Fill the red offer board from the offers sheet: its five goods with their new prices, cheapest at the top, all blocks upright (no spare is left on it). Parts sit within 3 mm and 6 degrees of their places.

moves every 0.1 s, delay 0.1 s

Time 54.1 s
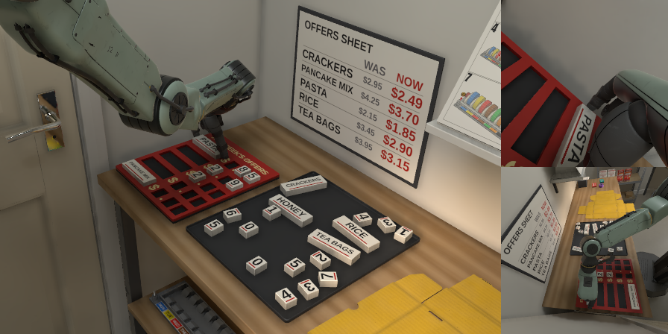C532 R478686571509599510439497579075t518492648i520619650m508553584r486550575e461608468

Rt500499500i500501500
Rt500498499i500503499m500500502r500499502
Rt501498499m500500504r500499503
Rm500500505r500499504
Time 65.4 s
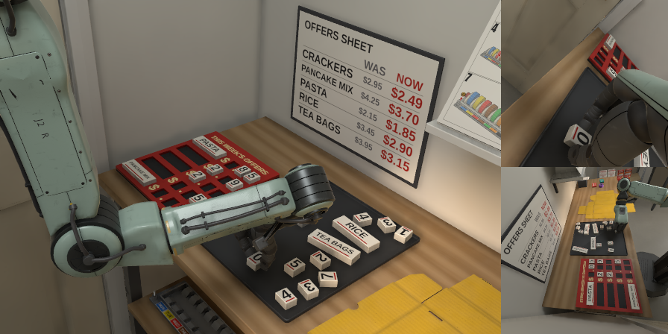C532 R507683459509599510435498576012t519533649i521575650m508552587r487548577e444633409

R494492513
R490495525
R485497536500501500500
R481498544
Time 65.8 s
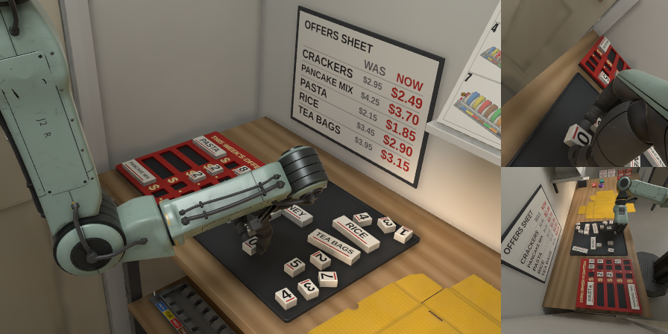C532 R504680467509599510435499576012t519533648i521575650m508552586r487548577e444633410

R478499549501501500500
R478500552
R478500553501502500500
R478500552
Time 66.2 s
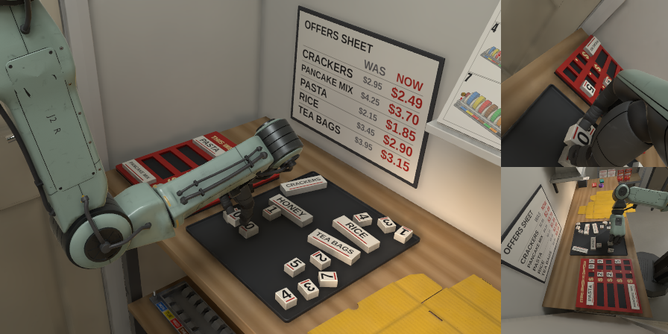C532 R496680489510599509436500577012t519533648i521575650m508552586r487548577e444633414

R478500551502501501500
R480501547502501501500
R483502540502501500500
R487504529502501500500
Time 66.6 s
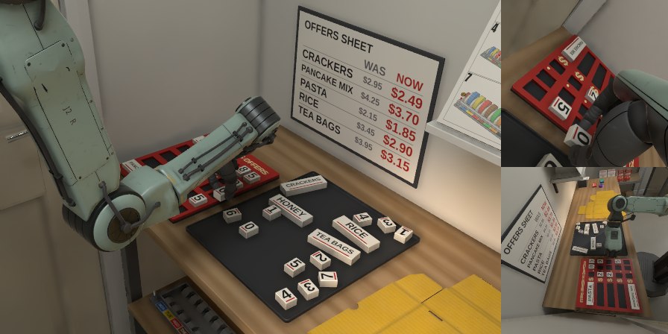C532 R488680511510599509437499578012t519533648i521575650m508552586r487548577e447631421

R492505518
R496503508
hold
R500500500
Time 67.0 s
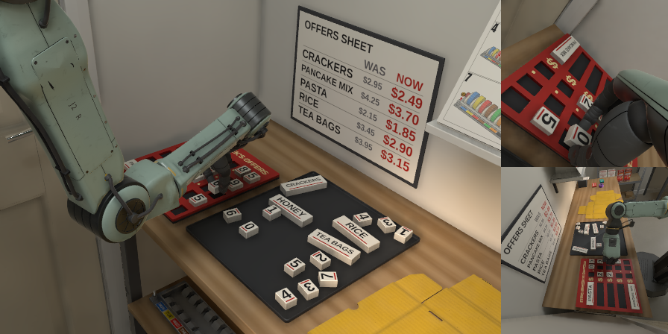C532 R485682519510599510438498578012t519533648i521575650m508552586r487548577e448631425

hold
hold
R500505501500502500500
R499509501499503499500
R499509501
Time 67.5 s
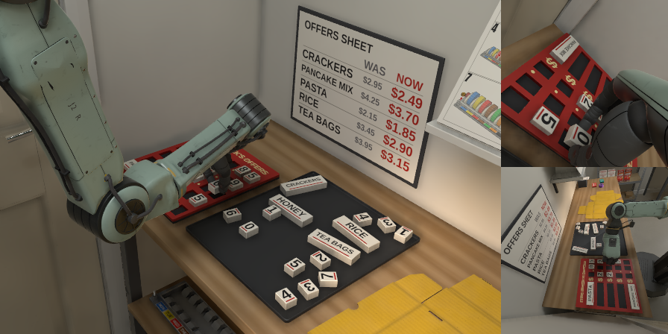C532 R485683519510599510439498579012t519533648i521575650m508552586r487548577e448631425

R500507500
hold
R500501500
hold
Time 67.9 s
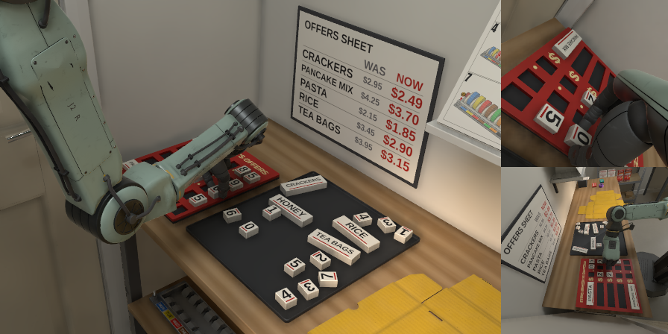C532 R485686519511599509440499580012t519533648i521576650m508552586r487548577e448631425

hold
Ri500499500
Rt500501500
Rt500499500i500501500
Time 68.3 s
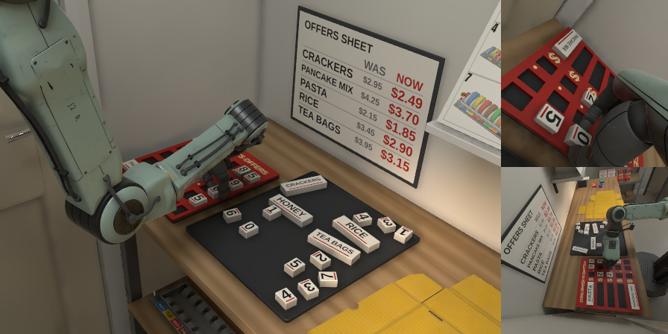C532 R485686519511599509440499580012t519533648i521576650m508552586r487548577e448631425

hold
Rt500499500i500501500
Rt500498500i500502500
Rt500497500i499503500
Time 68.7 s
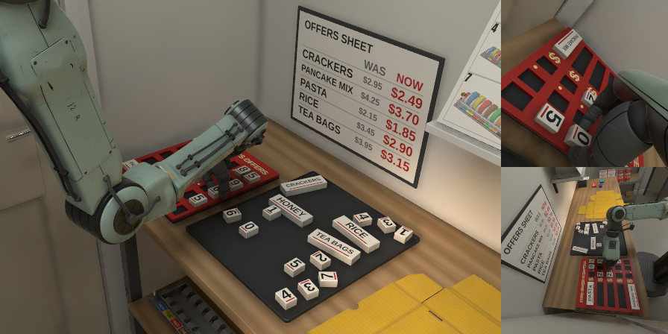C532 R485686519511599509440499580013t519532648i521577650m508552586r487548577e448631425

Ri499505500m500500501r500500501
Rt500499500m500500502r500500502
Rt501501500m500500502r500500502
R500498500t500501500m500500502r500500502
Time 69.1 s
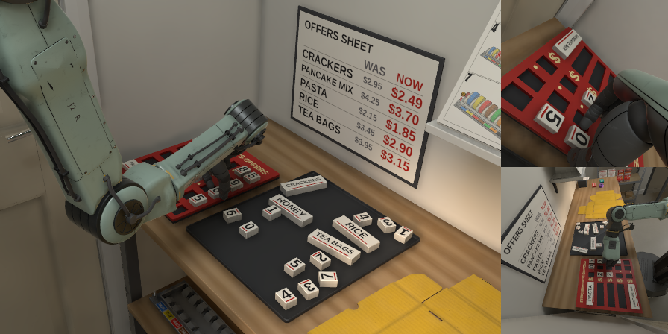C532 R485686519511599509440499580018t519529648i520581650m508552587r487548578e448631425

R500492499
R501487498t500499500i500501499
R504489493t500496500i499504499
R507493487
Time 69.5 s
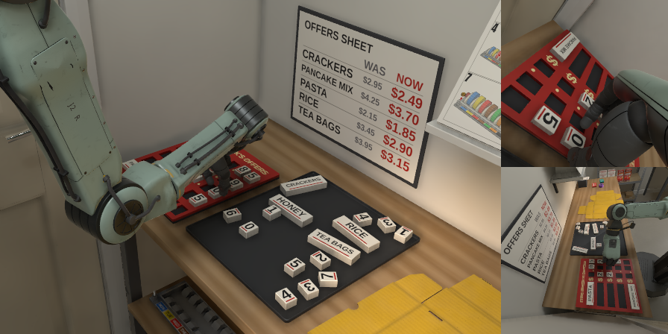C532 R485682518511599509440499580018t519530648i520582650m508552589r487548579e448631424

R512496476501500499500
R517498464501501499500i500501500
R521499454501501498500
R524500449501501498500
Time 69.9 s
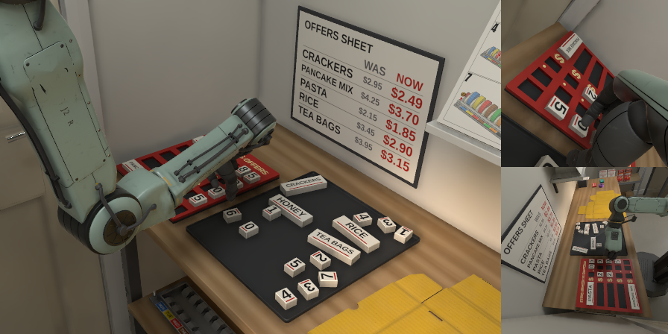C532 R489681508512599511441498580023t519526648i520586650m508552589r487548579e445632419

R525501447501501498500
R526501447501501498500
R525501447500501498500
R525501447500501498500
